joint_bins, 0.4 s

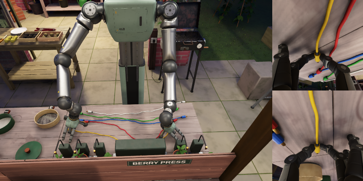R joints 39 38 -55 61 -73 -51 107, 504 -421 18, -4 -34 -94, 99 -15 1, 9, tips 0 -15 144, 23 82 143, 0 12 146, -23 78 144. L joints 28 3 -13 52 -18 -97 75, 538 235 19, -27 23 -94, -66 -76 0, 9, tips 0 13 144, 23 -86 142, 0 -14 146, -23 -87 141. Torso joints 913. Base. Camera 1210 1 1037, -73 2 -69, 3 100 -1

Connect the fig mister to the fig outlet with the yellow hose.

151 138 80 139 130 158 152 0 128 128 128 128 128 128 128 128 128 128 128 128 123 129 131 142 124 121 125 0 128 128 128 128 128 128 128 128 128 128 128 128 128 128 128 128
